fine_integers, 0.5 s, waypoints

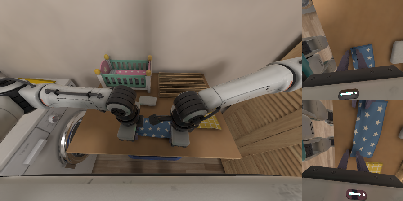R 295 -92 9, 5 0 -100, 99 -10 5, 27. L 312 70 9, 5 0 -100, 99 -9 5, 27. Base. Head 0 52. Camera 145 0 466, 62 0 -79, 0 -100 0
29466,-9235,852,23004,20817,558,2731,31151,7035,943,22983,20902,552,2711,0,0,0,-4,9078

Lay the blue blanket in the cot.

29459,-9265,487,23010,20812,565,2731,31203,7032,563,22978,20895,549,2711,-3,1,0,-1,9078
